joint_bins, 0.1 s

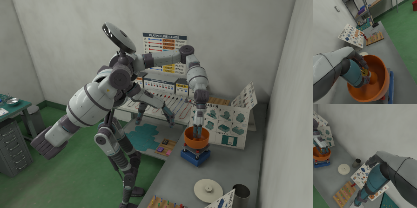R joints 123 111 -63 122 100 -92 14, 348 -579 574, 1 0 -100, 100 0 1, 119, tips 21 -14 152, 30 130 154, 6 130 155. L joints 113 20 -111 103 103 -34 -16, 572 -175 207, 0 0 -100, 2 100 0, 23, tips 22 -37 153, 34 -80 155, 8 -80 154. Torso joints 523. Base. Camera 460 -1360 1127, -11 86 -51, 99 11 -3

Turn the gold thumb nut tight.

128 128 128 128 128 128 128 255 128 128 128 128 128 128 128 128 128 131 128 125 130 121 132 140 21 128 133 129 128 126 128 128 126 128 128 128 128 128
